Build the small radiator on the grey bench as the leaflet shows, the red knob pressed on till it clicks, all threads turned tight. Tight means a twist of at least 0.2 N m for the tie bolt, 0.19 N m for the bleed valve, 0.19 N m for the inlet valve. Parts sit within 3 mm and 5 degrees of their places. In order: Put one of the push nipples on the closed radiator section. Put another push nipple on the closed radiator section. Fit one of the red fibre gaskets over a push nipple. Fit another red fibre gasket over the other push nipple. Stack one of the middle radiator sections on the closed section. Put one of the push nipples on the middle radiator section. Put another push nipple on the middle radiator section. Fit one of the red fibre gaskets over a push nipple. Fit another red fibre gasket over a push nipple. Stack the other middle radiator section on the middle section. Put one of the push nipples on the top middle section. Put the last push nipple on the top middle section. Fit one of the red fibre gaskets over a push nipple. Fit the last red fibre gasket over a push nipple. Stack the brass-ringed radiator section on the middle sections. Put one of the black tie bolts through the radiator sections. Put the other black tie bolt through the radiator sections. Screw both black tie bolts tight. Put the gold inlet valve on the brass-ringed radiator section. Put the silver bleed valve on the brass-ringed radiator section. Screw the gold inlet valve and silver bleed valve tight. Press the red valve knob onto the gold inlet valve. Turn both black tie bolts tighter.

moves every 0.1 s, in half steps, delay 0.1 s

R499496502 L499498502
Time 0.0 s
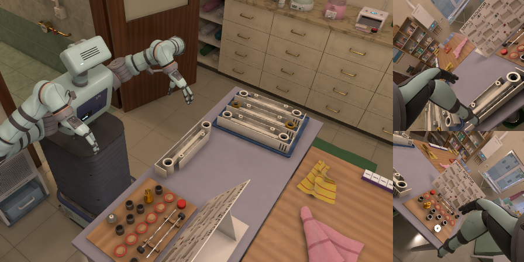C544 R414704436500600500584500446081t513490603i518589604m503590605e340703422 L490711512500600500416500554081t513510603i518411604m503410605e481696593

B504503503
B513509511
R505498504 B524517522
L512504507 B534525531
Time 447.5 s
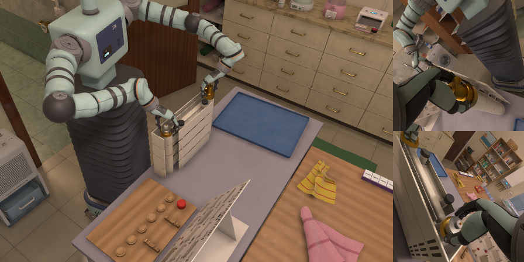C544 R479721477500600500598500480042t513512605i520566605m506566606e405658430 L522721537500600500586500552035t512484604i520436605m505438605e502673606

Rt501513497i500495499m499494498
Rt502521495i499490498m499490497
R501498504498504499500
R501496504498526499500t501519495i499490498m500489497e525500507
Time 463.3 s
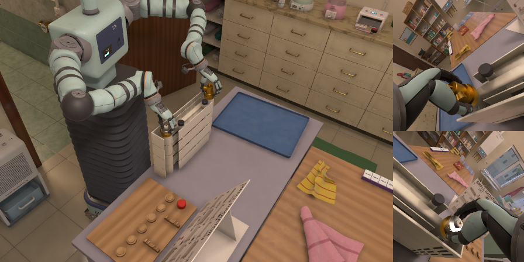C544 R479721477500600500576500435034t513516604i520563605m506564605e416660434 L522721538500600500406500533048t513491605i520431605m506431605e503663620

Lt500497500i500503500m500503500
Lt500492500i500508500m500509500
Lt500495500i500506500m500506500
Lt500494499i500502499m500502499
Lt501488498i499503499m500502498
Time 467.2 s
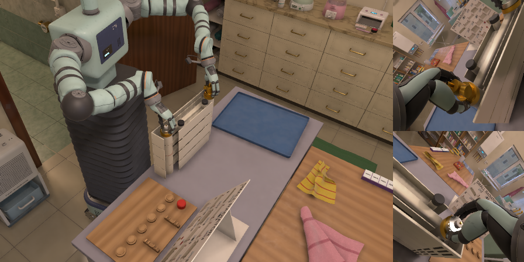C544 R479721477500600500576500436034t513516605i520563606m505564605e416660434 L524721539500600501448500585035t510484604i520434605m505439604e501664631

Lt502507500i500496500
Li500498500m500494501
hold
hold
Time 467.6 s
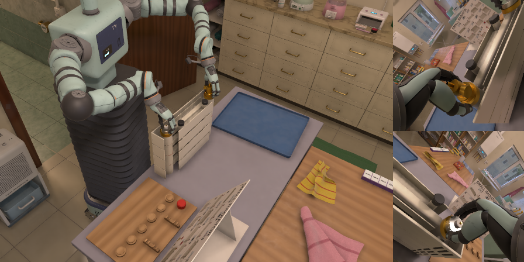C544 R479721477500600500576500436034t513516605i520563606m505564605e416660434 L524721538500600501448500585048t512491604i520430605m505431605e501664631

Lm500499500
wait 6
L494498500498494499500
L492496497498484499500
L492496499500458500500
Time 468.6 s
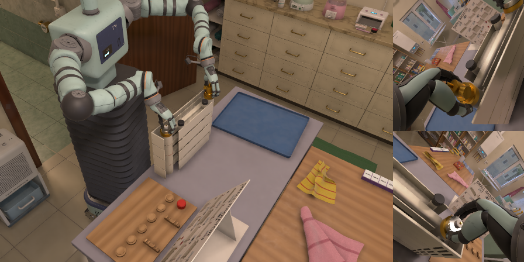C544 R479721477500600500576500436034t513516605i520563606m505564605e416660434 L523721538500600500444500583049t512491604i520430605m505430605e501665631

L494498500500432500500
L496496501500422500500
L497496501500426500500
L497496501501454498500
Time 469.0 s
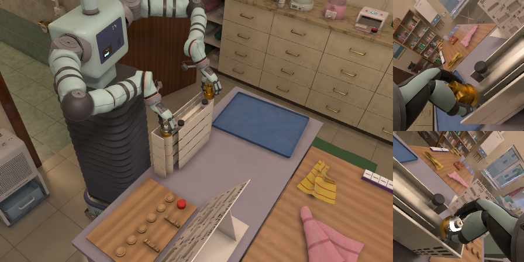C544 R479721477500600500576500436034t513516605i520563606m505564605e416660434 L523721538500600500411500546049t512491604i520430605m505430605e503664625

L497496501501484498500
L499498504
hold
hold
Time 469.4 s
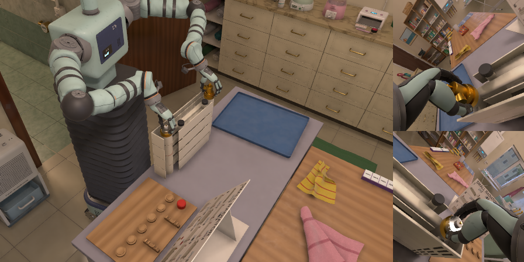C544 R479721477500600500576500436034t513516605i520563606m506564605e417660434 L523721538501600500406501534049t512491604i520430605m505430605e503664620

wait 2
L497498501t501496500i500503500m500503500
Lt501491500i500509500m500508500
Lt500494500i500506500m500506500
Lt500494500i499502500m500501500
Lt501488498i499502499m500502499
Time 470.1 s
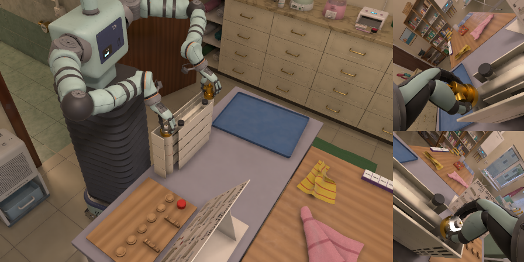C544 R479721477500600500576500436034t513516605i520563606m506564605e416660434 L522721538500600500406500534039t513487604i520436605m505436605e503664620

Lt502481496i499506499m500505498
L499496502500504500500t502481496i499507499m500506498
L500496500500526500500t502480496i499510499m500508499
L502496501500548500500m500508498
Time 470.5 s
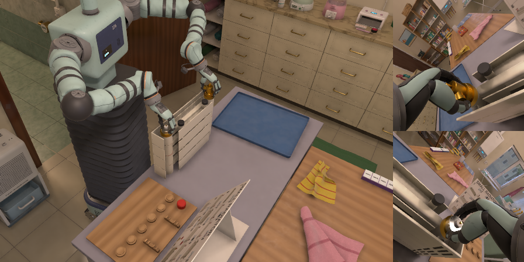C544 R478721477500600500576500436034t513517605i520563606m506564605e417660434 L522721538501600500407501538035t513484604i520436605m505437604e503664621

L502496501500560500500t500481496
L500496500499562502500t496481496i500511498
L501494498499562502500t494481496
L501494498499558502500
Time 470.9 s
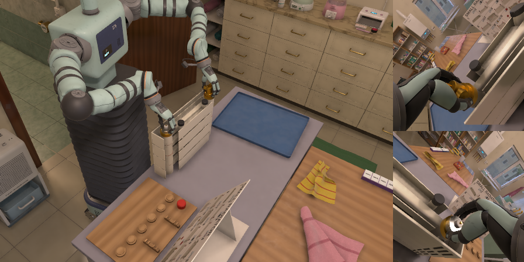C544 R478721477500600500576500436034t513517605i520563606m506564605e416660434 L522721538501600500432500573033t519483604i520436606m504438604e502665628

L498494499499538502500t491482496
hold
Lt494482495m501504499
hold
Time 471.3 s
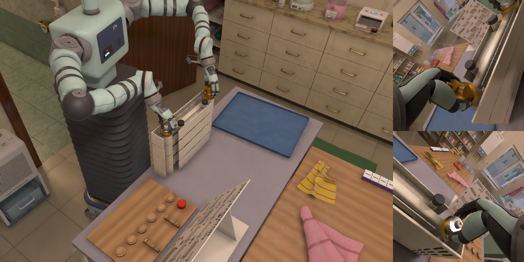C544 R479721477500600500576500436035t512516605i520563606m506564605e416660434 L523721538500600500449500586032t515482604i520436605m504440604e501665631

hold
hold
L497496501500500500500
hold
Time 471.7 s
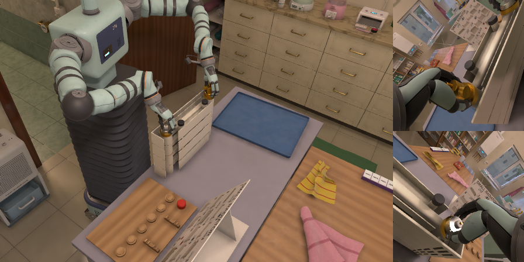C544 R479721477500600500576500436035t513516605i520563606m506564605e416660434 L523721538500600500448500586033t515482604i520436605m504439604e501665631

Lt494482495
Rt500506499
Lt496489498i500507499m501503499
Lt499498500i500501500m500501500
Lt500501500i500499500m500499500
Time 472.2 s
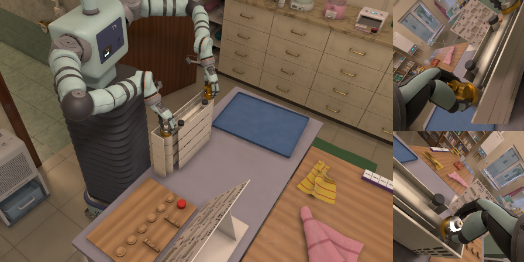C544 R479721477500600500576500436035t513516605i520563606m506564605e416660434 L523721538500600500448500585033t514482604i520436605m505439604e501665631

Lt501501500i500498500m500498500
Lt501502500i500498500m500498500
L497498501t500502500i500498500m500497500
Lt499507500i500495500m500494500
Lt499506500i500497500
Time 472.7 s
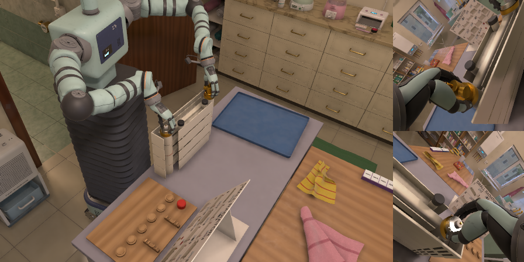C544 R478721477500600500576500436035t512516605i520563606m506564605e416660434 L523721538500600500448500586039t515486605i520433606m505436605e501665631

Lt498504500
Lm501498501
hold
hold
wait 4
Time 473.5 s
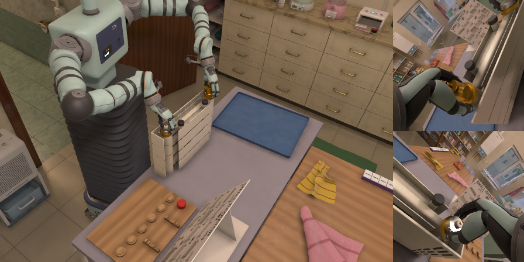C544 R479721477500600500576500436035t512516605i520563606m506564605e417660434 L523721538500600500449500586048t513491605i520430606m506430606e501665631

R497486501t501504499m500497499 L496484501500502500500t500501500i500499500m500499500
R497472501t500501500i500499500m500499500 L496470499
R499458502t500499500i500501500m500501500 L496458501
R499450497 L495448502
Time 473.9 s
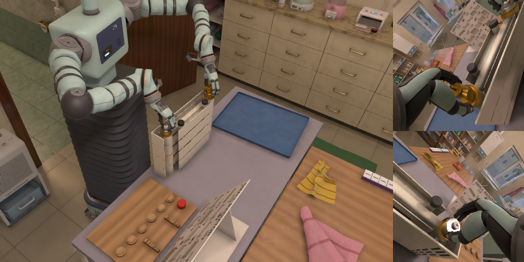C544 R479717477500600500576500436033t513517604i520562606m506563605e416658434 L523717538500600500449500586050t513491605i520429606m506430606e502663631

R506442477500502500500t500493500i500507500m500507500 L497442501
R517446453t500492500i500508500m500507500 L500444506
R524484434500502500500 L512462538500490500500
R525526424500504500500 L527482573500480500500
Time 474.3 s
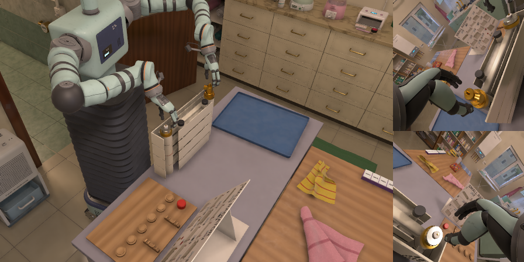C544 R481707470500600500576500435046t513511605i520569606m506569605e412651433 L523705540500600500448500586050t513491605i520429606m506429606e501657632

R527548425 L531492590500476500500
R528558429498502499500 L530492594500476500500
R525562430498504499500 L532492594500476500500
R523564432 L532492593500476500500
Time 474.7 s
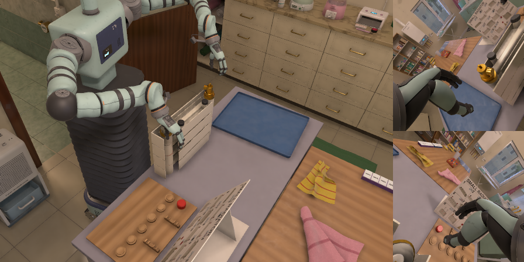C544 R488718452499600500574501433050t513508605i520571606m506571605e407657431 L531704559500600500434500575050t513491605i520429606m506429606e496653646

R523566432499502497500 L531492590500476500500
R522570433499502497500 L529492589502476501500
R519574441499504497500 L529490589502476501500
R518580451 L530490587501476498500
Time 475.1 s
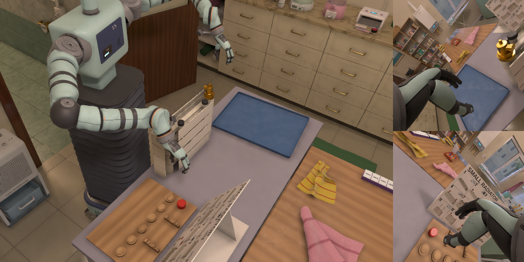C544 R493733437499600500573501431050t513508605i520571606m506571605e408666431 L538703579500600500421500561050t513491605i520429606m506429606e488651659

R513588464500502500500 L528492576501482498500
R506594477500502500500e525548518 L521494561500490500500
R502598488499504497500 L510496536500494500500
R499594497
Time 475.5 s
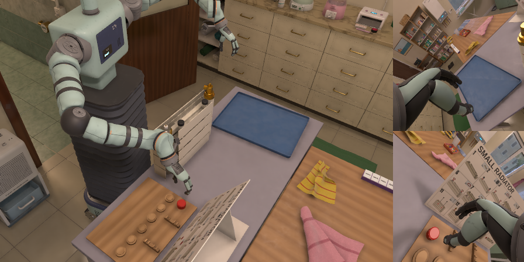C544 R496754430499600500571501430050t513508605i520571606m506571605e412676434 L544701595500600499414501551050t513491605i520429606m506429606e481648666

R497584501498502499500
R497568503
R497538503
hold
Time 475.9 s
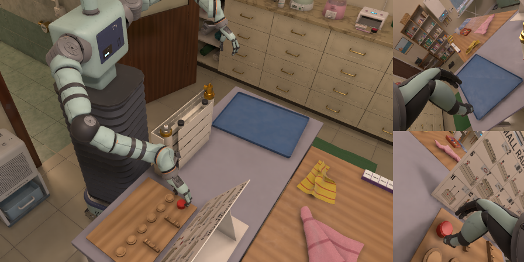C544 R496771430499600500570500429050t513508605i520571606m506571605e415687439 L544702595500600500414501551050t513491605i520429606m506429606e481648667

R497498503 L497496501
hold
R497500501
R497514501
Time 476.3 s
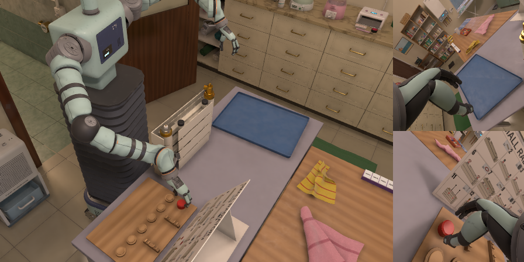C544 R496771430500600499570500429050t513508605i520571606m506571605e415689439 L544701595500600500414501551050t513491605i520429606m506429606e481648667

R497526501
R498526499
R497520501
R497514501
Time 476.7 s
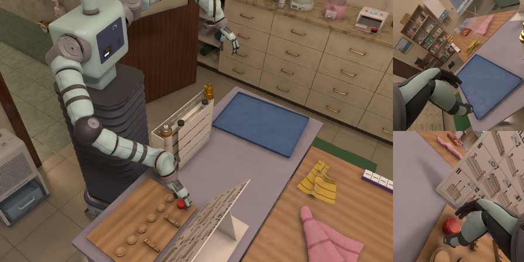C544 R496777430500600500570500429050t513508605i520571606m506571605e417692441 L544701595500600500414501551050t513491605i520429606m506429606e481648667

R498508499
R497502501
hold
R498498499
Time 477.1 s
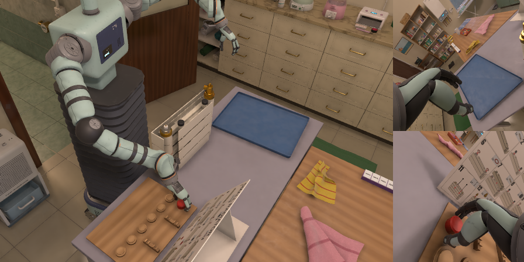C544 R496779430500600500570500429050t513508605i520571606m506571605e417694442 L544701595500600500414501551050t513491605i520429606m506429606e481648667

Rt500503500i500498500m500497500
Rt500509500i500493500m500491500
Rt500512500i500489500m500488500
Rt500512500i500488500m500488500
Rt500511500i500488500m500489500
Rt501508498i500496499m500496498
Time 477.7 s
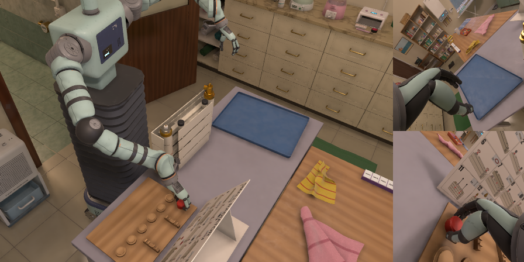C544 R496779430500600500570500429031t513518605i520561606m506561606e417694442 L544701595500600500414501551050t513491605i520429606m506429606e481648667

Rt502522493i499491497m499491496
Rt504535485i498485494m499485492
Rt504534485i498484494m499484493
Rt503535485i498480494m499480492
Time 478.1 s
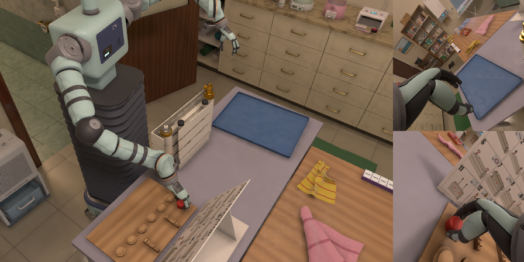C544 R496779430500600500570500429027t513520604i520559605m505560605e417694442 L544701595500600500414501551050t513491605i520429606m506429606e481648667

Rt503534485
hold
Ri497482494
hold
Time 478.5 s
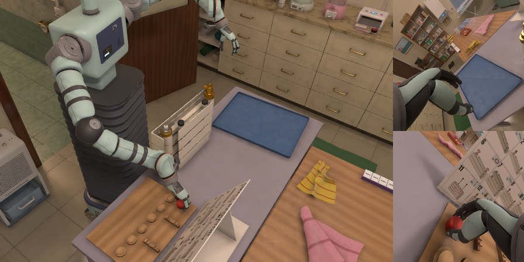C544 R496779430500600500570500429025t514521604i521558605m504559605e417694442 L544701595500600500414501551050t513491605i520429606m506429606e481648667

hold
R498496499
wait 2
R498488499
R498476499
R497466501
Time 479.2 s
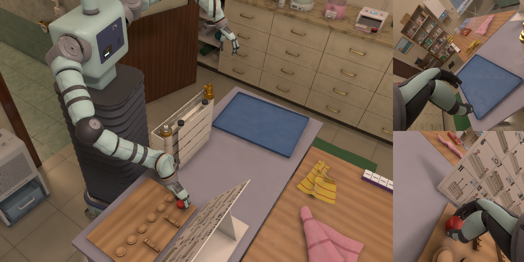C544 R496778429500600499570500429025t514521604i521558605m504559605e417693442 L544701595500600500414501551050t513491605i520429606m506429606e481648667

R497456501e493470485
R497430501500492500500e490452475
R499404502500484500500e479440469
R501396504502482501500e479434471
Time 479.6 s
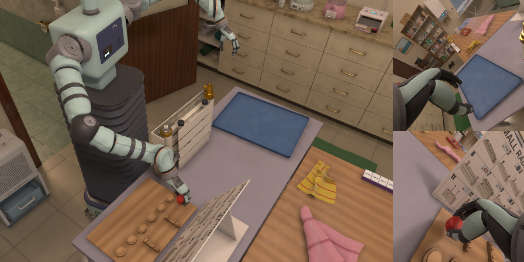C544 R496768430500600499572499431025t514521604i521558605m504559605e414686438 L544701595500600500414501551050t513491605i520429606m506429606e481648667

R500396511502482501500e483434477
R504402529502480501500t502534485e486444484
R509408550500478500500e499450491
R515424569500478500500
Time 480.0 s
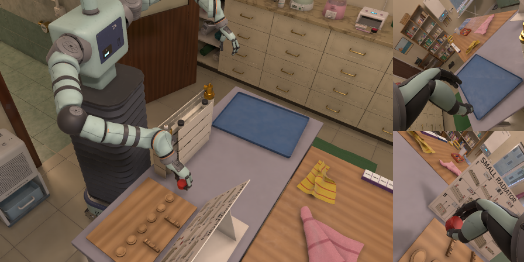C544 R497746433500600500581500442025t514521604i521558605m504559605e410672432 L544701595500600500414501551050t513491605i520429606m506429606e481648667

R519438581502478501500
R521446588502478501500
R520456592500480500500
R519460594500482500500
